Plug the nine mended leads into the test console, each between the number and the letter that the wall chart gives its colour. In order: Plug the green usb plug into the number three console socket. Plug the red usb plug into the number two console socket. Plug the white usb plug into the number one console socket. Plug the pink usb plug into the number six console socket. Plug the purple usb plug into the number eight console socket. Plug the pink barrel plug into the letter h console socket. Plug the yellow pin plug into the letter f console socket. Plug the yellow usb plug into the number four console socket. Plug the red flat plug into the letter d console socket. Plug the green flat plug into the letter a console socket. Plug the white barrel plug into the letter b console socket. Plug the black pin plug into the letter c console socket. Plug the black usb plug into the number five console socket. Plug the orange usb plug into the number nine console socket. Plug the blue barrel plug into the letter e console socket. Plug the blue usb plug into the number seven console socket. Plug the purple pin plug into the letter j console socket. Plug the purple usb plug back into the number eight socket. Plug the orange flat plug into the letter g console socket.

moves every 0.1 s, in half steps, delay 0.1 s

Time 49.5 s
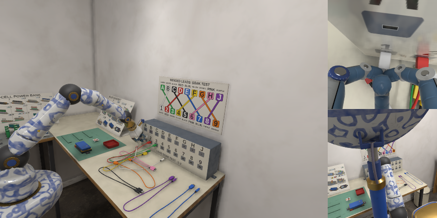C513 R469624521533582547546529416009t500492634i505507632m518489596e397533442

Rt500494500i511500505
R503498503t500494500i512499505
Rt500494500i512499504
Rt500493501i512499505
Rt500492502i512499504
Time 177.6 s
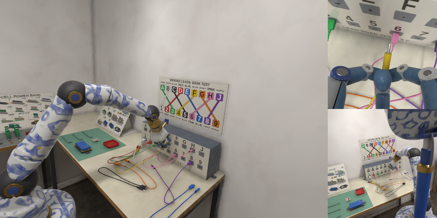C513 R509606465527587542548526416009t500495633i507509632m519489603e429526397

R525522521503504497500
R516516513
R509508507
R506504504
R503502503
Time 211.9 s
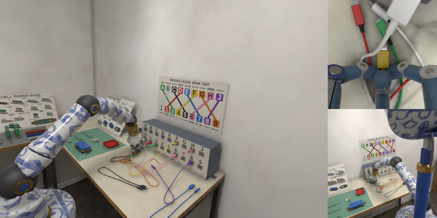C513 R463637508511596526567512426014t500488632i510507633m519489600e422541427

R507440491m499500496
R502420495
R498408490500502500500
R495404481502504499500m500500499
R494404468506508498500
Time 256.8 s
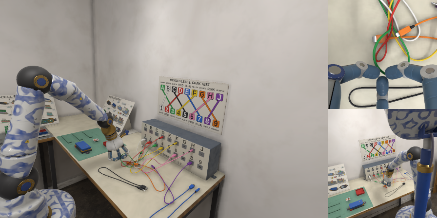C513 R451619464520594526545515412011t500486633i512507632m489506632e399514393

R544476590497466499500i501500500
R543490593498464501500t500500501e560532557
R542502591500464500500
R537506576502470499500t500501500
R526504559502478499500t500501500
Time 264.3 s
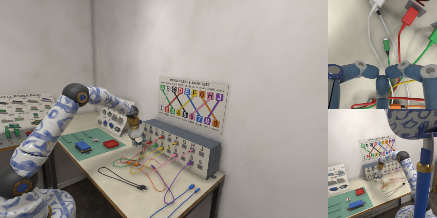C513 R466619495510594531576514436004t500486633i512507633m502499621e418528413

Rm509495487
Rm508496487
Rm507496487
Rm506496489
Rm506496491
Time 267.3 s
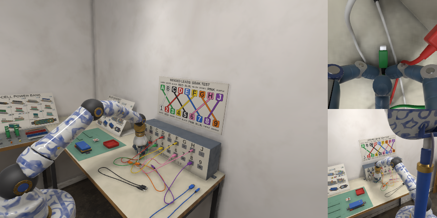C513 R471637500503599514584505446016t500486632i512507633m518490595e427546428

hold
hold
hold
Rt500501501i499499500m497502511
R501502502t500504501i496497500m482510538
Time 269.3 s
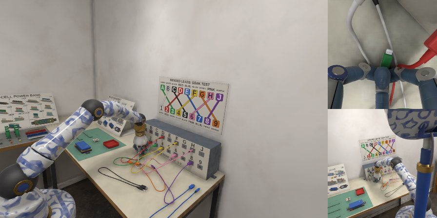C513 R471637501503599514584505446009t500492631i504506631m518489609e427546428

Ri493491492m501500495
Ri493491493m500500496
hold
hold
R499484496
R495464493
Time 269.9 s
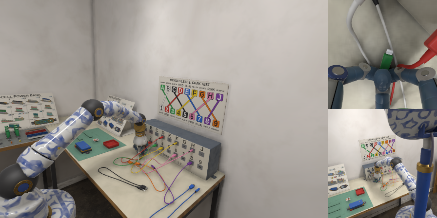C513 R471637501503599514584505446009t500492632i504506631m519489604e426546428

R494440496
R497422497e493476481
R494410496500502500500e492472478
R488404492504504500500
R477406489506508500500
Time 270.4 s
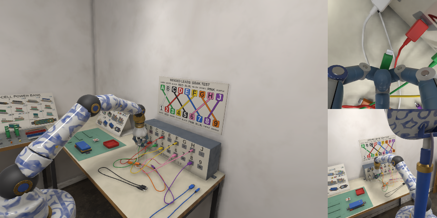C513 R470618499504599515583505445009t500492632i504507631m519489604e423538422

R470412488511512500500
R464432494517516500500
R465454504523522498500
R468474516525524497500
R472490521525524497500
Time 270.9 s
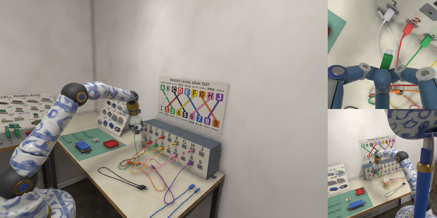C513 R461600499509595529574513434009t500492632i504507631m519489604e413525412

R479504529524524495500
R489512538525524493500
R508528550521522494500
R528540558515516494500
R535540553509510497500
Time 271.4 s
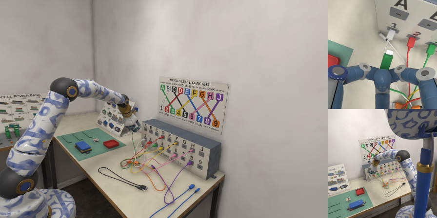C513 R460603510521587545560525424009t500492632i504507631m519489604e410526415

R528532541506504498500
R520520525503502497500
R516514515
R510506509
R507504506502500499500
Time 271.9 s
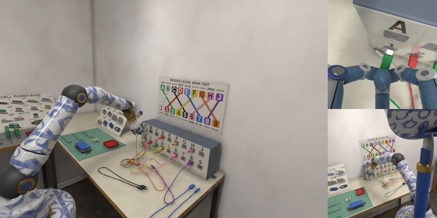C513 R466610518524585547558526423009t500492632i504507631m519489604e413532421

hold
hold
hold
R506502504
R510504509
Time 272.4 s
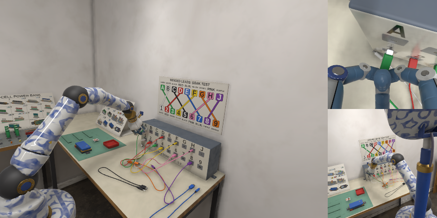C513 R466610519524585547558527423009t500492632i504507631m519489604e414532422

R510504509
R505500507
R504498505
R504498505
R506496504
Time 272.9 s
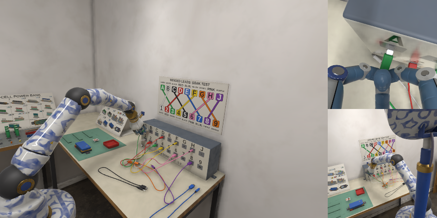C513 R468611521524585547558526423009t500492632i504507631m519489604e415534424

R504492505
R503490503
R503490501
R503488501502500499500
R503488501504500499500
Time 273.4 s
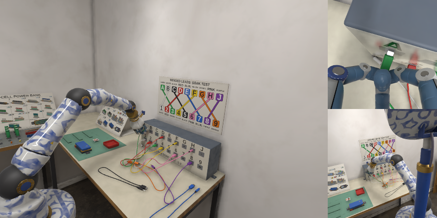C513 R469609521524585547558526423009t500492631i503507631m519489604e415534424

R504488500506500498500
R506488500505502496500t500506496m500500496
R504486500505502496500
R504486500506500498500
Ri496491495m499500496
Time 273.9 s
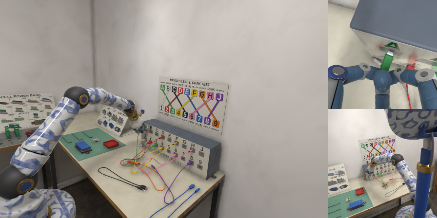C513 R468607521526583550558528424009t500491632i501507630m519489600e414532422

Rt500507495
Rt500504497i497491496m499500497
hold
R507496502
R515496507
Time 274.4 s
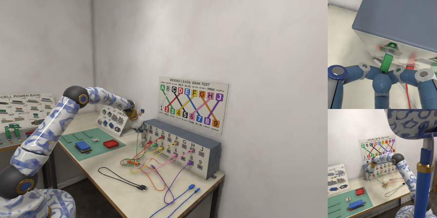C513 R469606521526582551559529424009t500491632i501506630m518489596e414532421

R521498511
R524498512
R525496510m500501499
R527494509
R528490507
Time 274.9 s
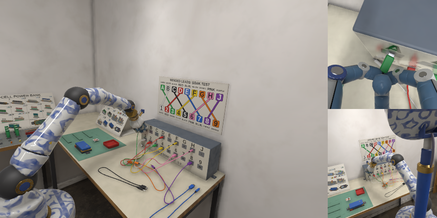C513 R469607522525582551559528425008t500490632i500506629m518490596e415533423

R526488507
R527486509t500503499
R525490510
R525494510
R522502509
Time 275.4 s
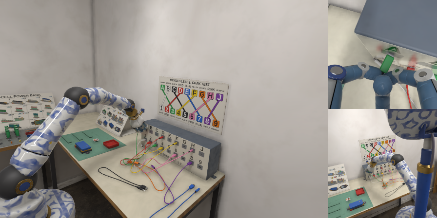C513 R469605522525582551559528425008t500489631i500505628m518490595e415533422

R522502507
R515502501t500502500
R509500495
R507500495
hold
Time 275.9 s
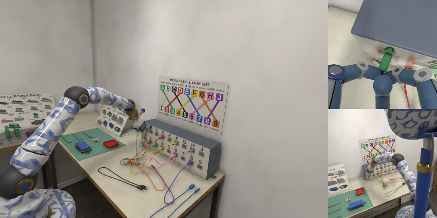C513 R470605521526582551559529425009t500488633i501504629m518490595e414532421

hold
Rt500492501i504503505
Rt500492502i508504506
Rt500492502i509502506
Rt500491503i510502505
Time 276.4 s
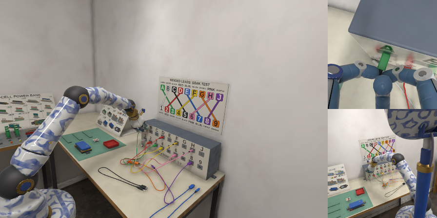C513 R470605521526582551559529424014t500484632i505507634m518490595e414532421

Rt500490504i509503505
Rt500489505i507504505
Rt500495503
Rt500501501i501501502
Rt500504501i500499502
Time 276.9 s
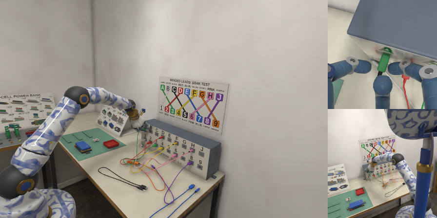C513 R470605521526582551559529424028t500473637i516510640m518490595e414532422

hold
Ri500499502
Ri501500502
R497500499i502501502
R490494491i502501502
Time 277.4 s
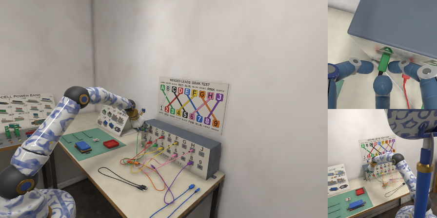C513 R470605521526582551558529424026t500476638i517510644m518490595e414532422

R482486481i502501502
R475482473i502501502
R472482472
R483488483
hold
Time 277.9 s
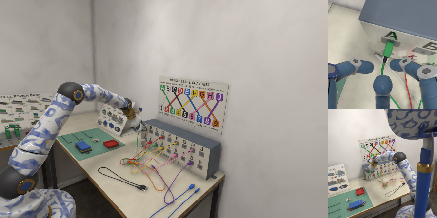C513 R465602516526581552559529424028t500476638i519511646m518490595e410526416

R502500499
hold
hold
hold
R492496484498498501500t500514495i514508495m479512538
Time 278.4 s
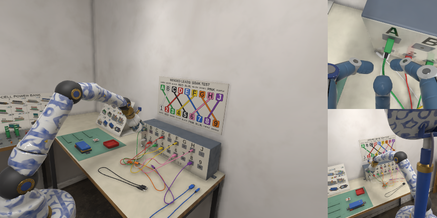C513 R465602516526582551558529424028t500476638i519511646m518490595e410527416

R484492463496496501500
R483490438494494502500t500512496m480511530
R488498423493492503500t500507498i504502495
R506512414491488503500t500507498i499500494
R525528412489486504500t500507498i497499494
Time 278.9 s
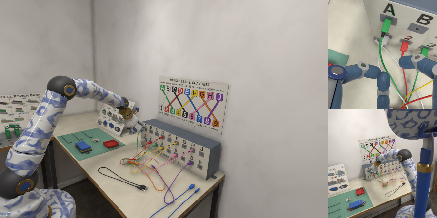C513 R462601502522584549562527426017t500490634i532518640m501502630e408520404

R538540413488484507500i497498494
R543544416486484507500i496498496
R546546417485484506500i496497498
R545544421486484503500i496498500
R539538434488488502500i496497500
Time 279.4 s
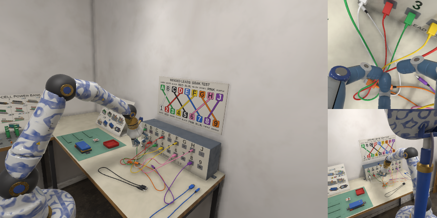C513 R472612479512590542571522433012t500492635i526515633m501504631e416520398

R531528450491492503500i496497500e529508487
R520518467494494502500i495497500
R513512478496496501500i495498500
R505506490i495498500
Ri495497500
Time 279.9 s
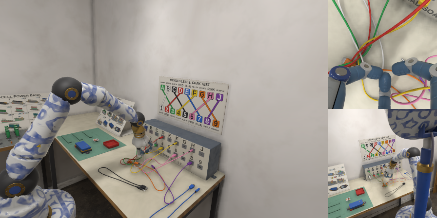C513 R478618468507593537575519437007t500492635i520511633m500504631e421522396

Rt500503498i495497500
Ri495497500m496499502
R501502502497498499500i495497500
R504518516496494500500i495497500
R507536531494488500500t500503497i495497499
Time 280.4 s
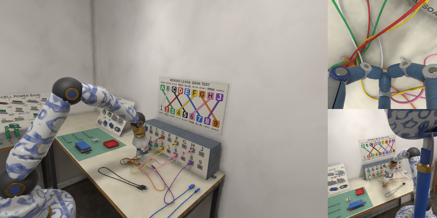C513 R478619468507593536576518438002t500492635i513508633m500504631e422523397

R510548537491486499500i494497499
R510550533491488499500i494496498
R507546531495492498500i494496499
R506540532t500503498i494496498
R504526533t500507498i494497498m503496500
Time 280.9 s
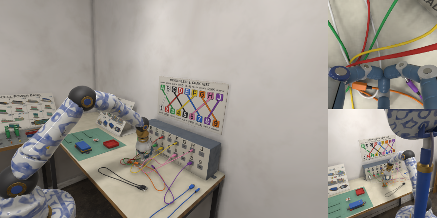C513 R480631477504595530582514444000t500492635i510505634m497505633e430532407

R502516533i493497498
R502512523i493497498m504495499
R502512510i492496497
R501510502i495498496m502496497
R499510498t500508494i492496493m505494495
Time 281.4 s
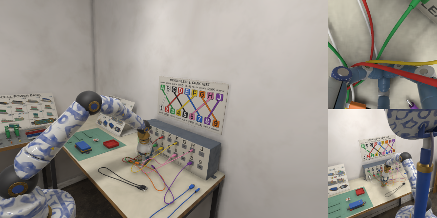C513 R481635483505595531582514444000t500493637i508504636m497505635e431535411

R498508494t500510492i489494490m509493492
R500508487t500512491i486493489m511491490
R500506470
R498506454
R497506446
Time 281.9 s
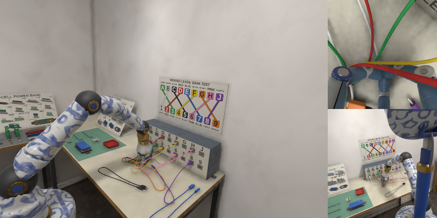C513 R480636479505595531582514444000t500495635i508503635m498505634e431533408

R494506445
R492506443
R492506445
R491506452
R492504462
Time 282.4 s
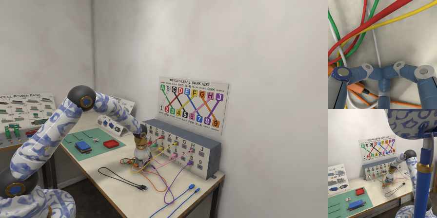C513 R479636466505595531582514444000t500495635i508503635m498505634e429527400

R495498476
R499490492
R502478510
R503470525
R503478518
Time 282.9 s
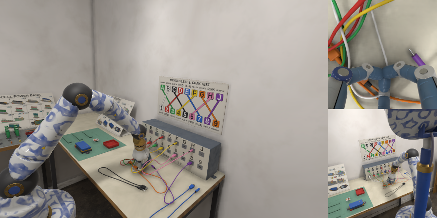C513 R478633464505595531582514444000t500495635i508503635m497505634e427526399

R502492506
hold
hold
hold
R500500500
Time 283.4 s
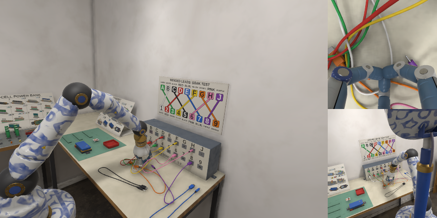C513 R479631465505595531582514444000t500495635i508503635m497505634e427526399

R501500508t500501498i496499498m499497499
R509504535509496501500
R514510561514492503500t500501497i497499497m499498498
R515514574511496502500i496498496m502498497
R508514574t500504496i495498496m503497497
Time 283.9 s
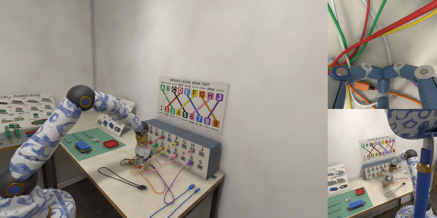C513 R481632474502593536583518448000t500493635i508503635m495505634e432531403

R502510561502500499500t500507496i494497496m506495497
R499506543t500510495i490495494m509493495
R498506522t500512493i487494491m512492492
R497508510t500512493m512491491
R499508503
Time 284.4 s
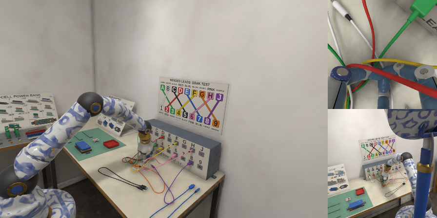C513 R481635486502593537583519448000t500495635i508503635m497505634e433536410

R500508500t500511492
R500506496i487493490
R501504487
R503504467
R502504448
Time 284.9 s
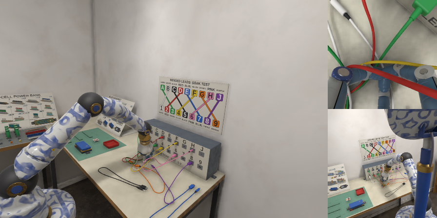C513 R481636485503593537583519448000t500495635i508503635m497505634e434535408

R498504439
R493504436
R487504437
R481504437
R477504438
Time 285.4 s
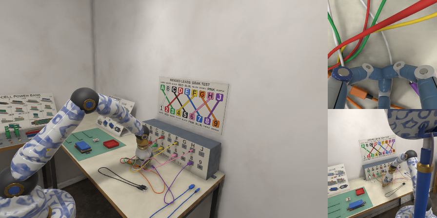C513 R479636469503593538583518448000t500495635i508503635m497505634e431528398

R477502444
R485496465
R497486491
R505470519
R510460539e497502510
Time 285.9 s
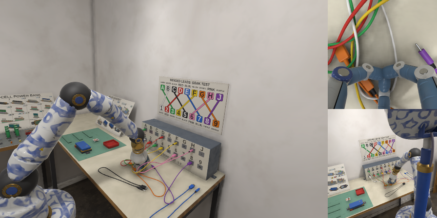C513 R476634461503593538583519448000t500495635i508503635m497505634e428525394

R513464553
R515474556
R510486537
hold
Rt500501498i496499498m499497499
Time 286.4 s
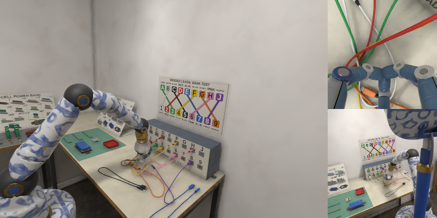C513 R479627472502593537583519448000t500495635i508503635m497505634e429527398

Rt500500498i497499498
Rm500498498
Rt500503497i495498497m502497497
Rt500504497i494498496m503497497
Rt500504497i494497496m504497497
